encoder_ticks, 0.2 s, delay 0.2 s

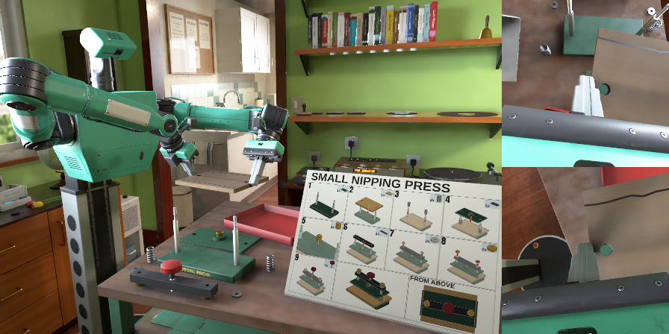R joints 112 27 -112 121 -72 36 -8, 434 51 201, -5 57 -82, 100 5 -3, 0. L joints 84 34 -78 85 -76 69 -39, 677 63 205, 5 -57 -82, -100 -5 -3, 0. Torso joints 682. Base. Camera 1374 -816 483, -61 76 -21, 78 62 -3
3328,2354,773,3429,1228,2459,1960,0,3004,2429,1156,3018,1184,2828,1599,0,682,0,0,2048

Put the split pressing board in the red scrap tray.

3338,2353,765,3422,1203,2447,1979,0,3001,2429,1158,3023,1204,2844,1595,0,683,-33,124,2001
